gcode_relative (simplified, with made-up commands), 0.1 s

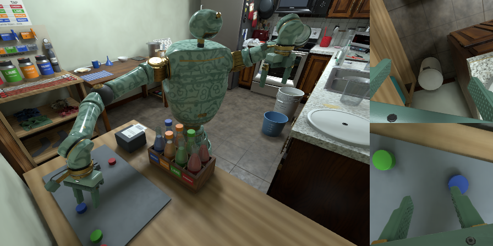R 547 -602 70, 18 -11 -98, -55 -84 0, 54. L 427 199 349, 0 0 -100, 0 100 0, 110. Base. Camera 979 -406 615, -79 28 -55, 33 94 0

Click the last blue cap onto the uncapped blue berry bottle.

T1 G91 G1 X-8.9 Y-11.3 Z-6.8
